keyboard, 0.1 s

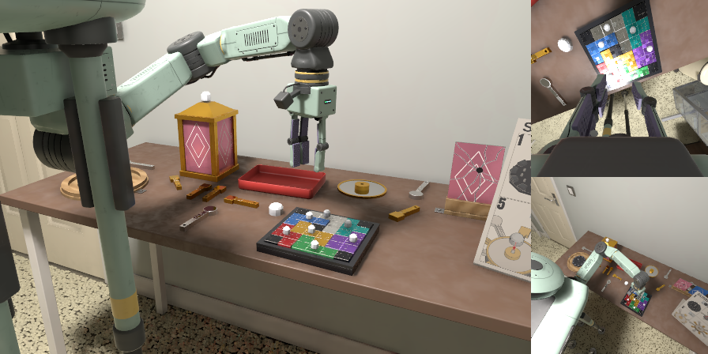R 86 261 822, 0 100 0, 64 0 -77, 42. Base. Camera 451, 0 34 94, 100 1 0

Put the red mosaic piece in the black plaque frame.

esc
